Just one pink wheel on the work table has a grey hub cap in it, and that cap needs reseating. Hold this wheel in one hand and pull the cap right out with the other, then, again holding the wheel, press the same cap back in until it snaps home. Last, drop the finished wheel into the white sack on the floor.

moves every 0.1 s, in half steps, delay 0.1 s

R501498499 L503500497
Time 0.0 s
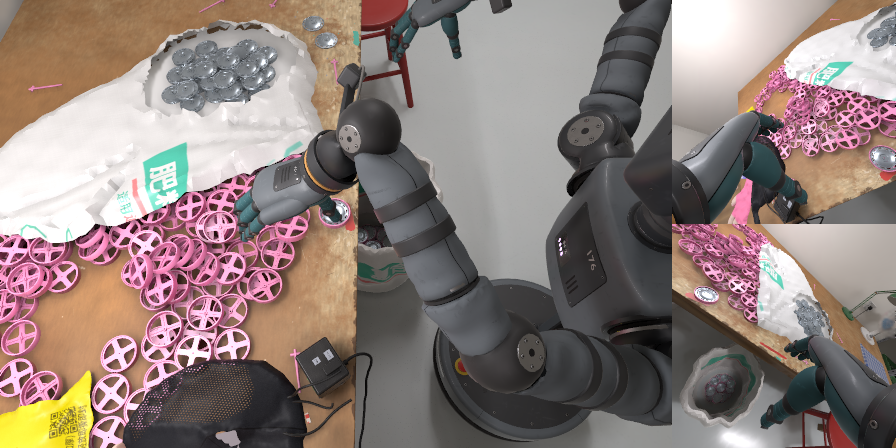C562 R533657422500600500400500503096t515488623i521606624m504606625r487607622l472604602e620627418 L475636323500600500600500497096t515512623i521394624m504394625r487393622l472396602e534619272

hold
Ri501500500r500489501l500498501
R503500497i502500500m501500500r500458494l502476507
Rm502500500r502436467l506446496
Rm502500500r503449447l507439468
Ri501500500r502476456l505460455
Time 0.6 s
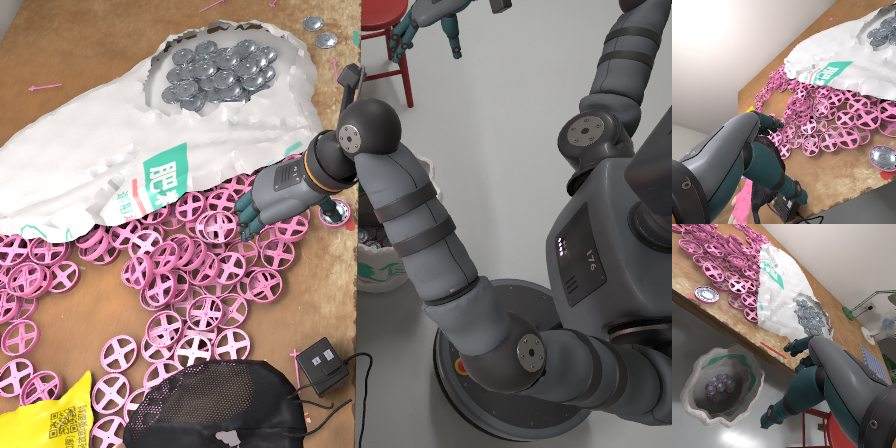C562 R533657422500600499400500503096t515488623i523605624m505606625r488550603l476563606e621627418 L476636323500600500600500497096t515512623i521394624m504394625r487393622l472396602e534619272

Rl501489465
Rl500501483
Rr500500498l500501494
Rr500501496l501500497 Lm500502500
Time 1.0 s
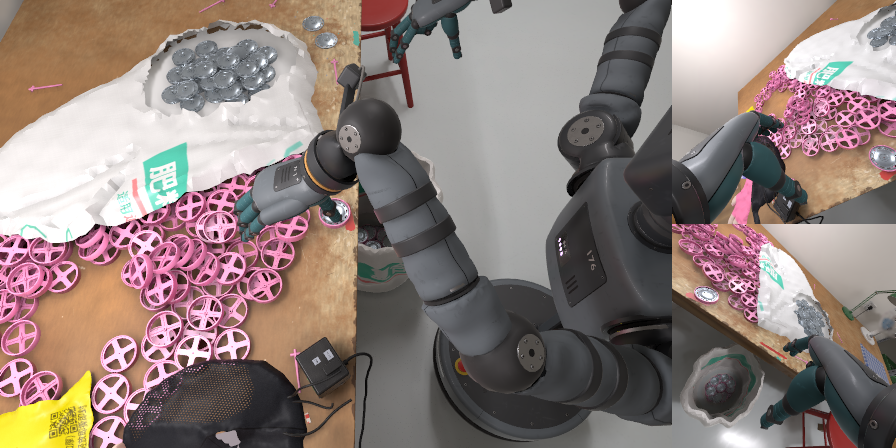C562 R533657422500600500400500503096t515488623i524605624m506606625r490539570l478539562e621627418 L476636323500600500600500497096t515512623i521394624m504394625r487393622l472396602e534619272

Li498500500m500519499r500511501l500502501
Rr500500498 Li496500500m500544485r500542494l502524507
Rr500500499 Li495500500m502555462r502564467l506554496
Lm502542456r503552448l507561468
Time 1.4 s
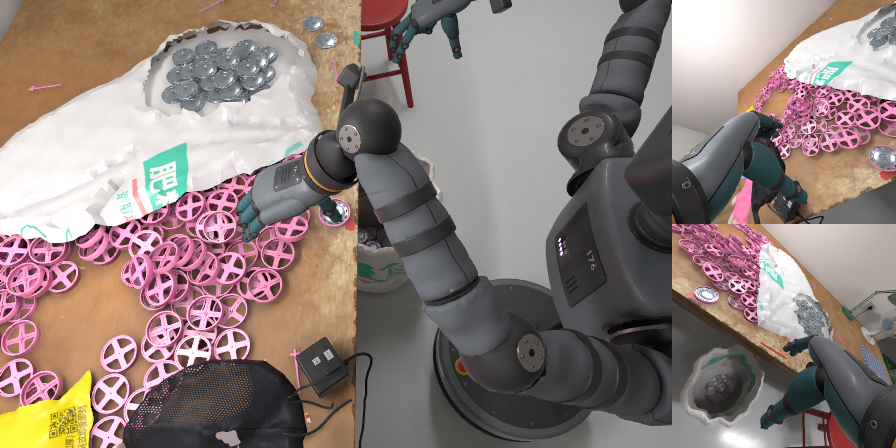C562 R533657422500600500400500503096t515488623i524605624m506606625r490540567l479539560e621627418 L476636323500600500600500497086t515512623i518395624m504427618r487422620l473410608e534619272

Li498500500m502518468r502524456l504538454
Ll502512463
Lm500501494r500500495l500500483
Lm500500496r500499495l501500494
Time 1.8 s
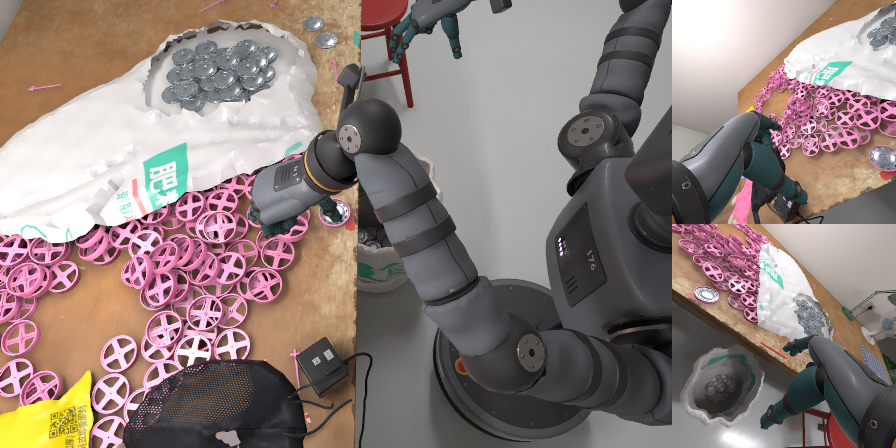C562 R533657422500600500400500503096t515488623i524605624m506606625r490540566l479539560e621627418 L476636323500600500600500497072t515512623i516395624m506456579r490460571l478461565e534619272

Lr500499496
L503500500503500500500
L504502504509502498500
L507504510512502495500
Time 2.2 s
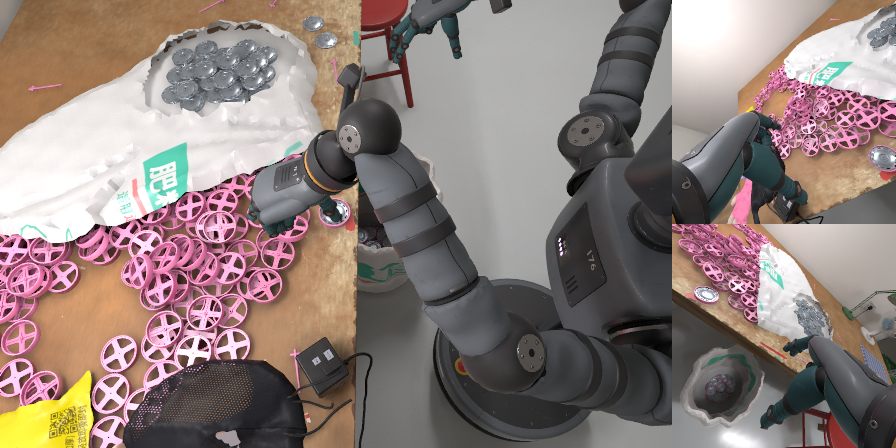C562 R533657422500600500400500503096t515488623i524605624m506606625r490540566l479539560e621627418 L476636323500600501600500497072t515512623i516395624m506456575r490460567l479461559e534619272

L509506513516502494500e497502494
L512506519522502491500e498502489
L516506521526502487500e496506487
L519506524530502486500e495508483
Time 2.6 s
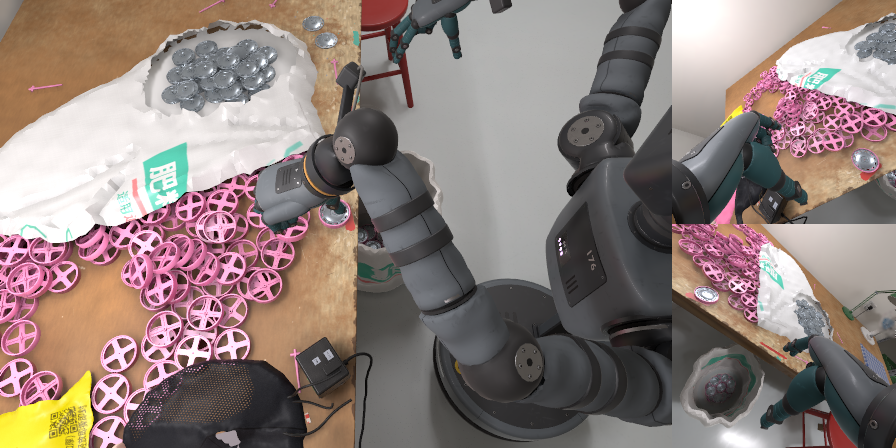C562 R533657422500600499400500503096t515488623i524605624m506606625r490540566l479539560e621627418 L477638327506599513600495495072t515512623i516394624m506456575r490460567l479461559e533620270

L521502527533500483500e497510481
L525498531539500478500e495510480
L531494534544500474500e495512477
L534488531547498471500e494514473
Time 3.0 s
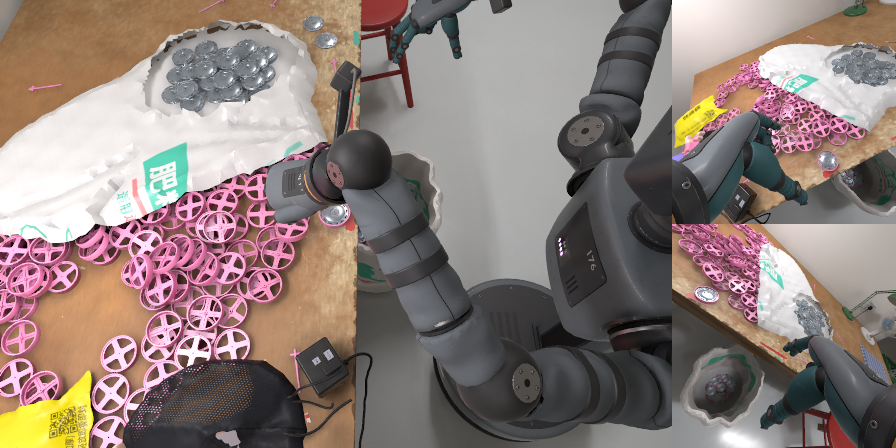C562 R533657422500600499400500503096t515488623i524605624m506606625r490540566l479539560e621627418 L482638335519591538598483491072t515512623i516394624m506456575r490460567l479461559e533622265

L537480529550496466500e494518470
L540470526551496461500e496516469
L540462520553494455500e497514470
L538452515555492448500e500516467
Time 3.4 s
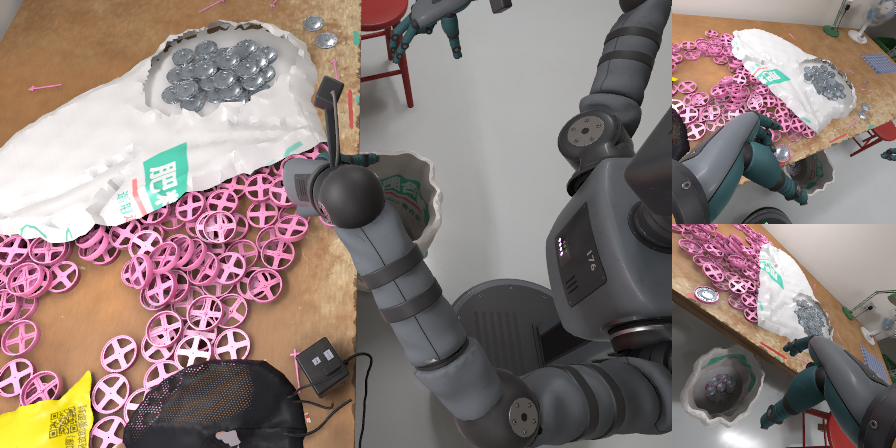C562 R533657422500600499400500503096t515488623i524605624m506606625r490540566l479539560e621627418 L492631344540557571590460482072t515512623i516394624m506456575r490460567l479461559e532625255

L534444505555490442500e499520466
L529438496554490438500e500524462
L522432486554490432500e503524462
L513428475555490426500e506526459
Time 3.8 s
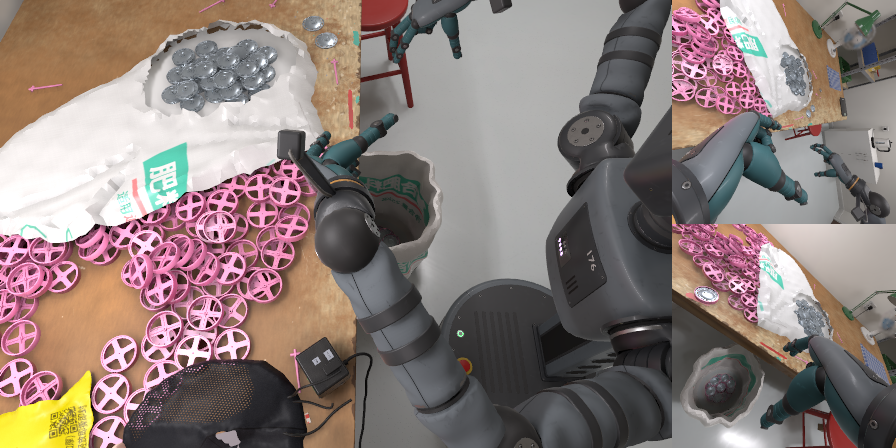C562 R533657422500600499400500503096t515488623i524605624m506606625r490540566l479539560e621628418 L499616346547501588567434466072t515512623i516394624m506456575r490460567l479461559e533630247

L500428465555490421500e506524462
L488432454554492416500e511526458
L476440444553494412500e512524460
L468448438550494409500e513520464
